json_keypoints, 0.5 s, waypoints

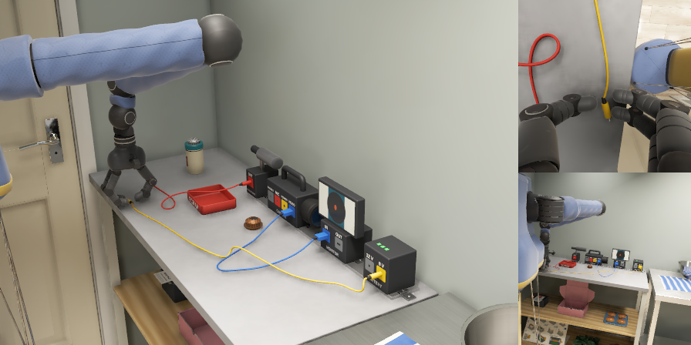R 515 -83 11, -1 0 -100, -98 18 1, 21, tips 0 -22 158, 15 21 160, -15 21 160. Camera -310 -1786 835, 56 74 -37, 79 -62 -3
{"arm": {"points": [516.4, -82.9, 130.9, 535.4, -86.8, 10.7, 495.2, -79.6, 11.0], "thumb": [0.0, -22.3, 158.5], "index": [15.2, 20.8, 159.9], "middle": [-15.2, 21.3, 159.9]}}

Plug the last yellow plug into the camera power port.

{"arm": {"points": [515.4, -82.6, 120.0, 534.7, -86.2, -0.1, 494.5, -79.2, 0.2], "thumb": [0.0, -22.5, 158.5], "index": [15.2, 20.6, 159.9], "middle": [-15.2, 21.4, 159.8]}}
